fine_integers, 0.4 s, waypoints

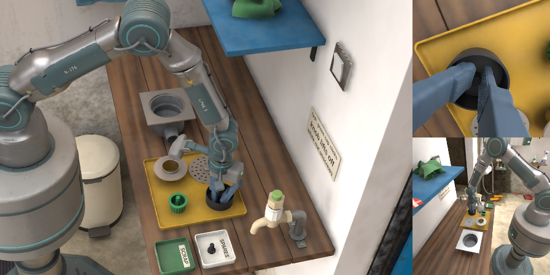R 507 -231 842, 0 0 -100, -71 71 0, 10. Camera -36 -1185 2176, 33 63 -71, 91 -42 5
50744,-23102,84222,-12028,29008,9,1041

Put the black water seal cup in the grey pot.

50658,-21895,90116,-11987,28983,-66,8
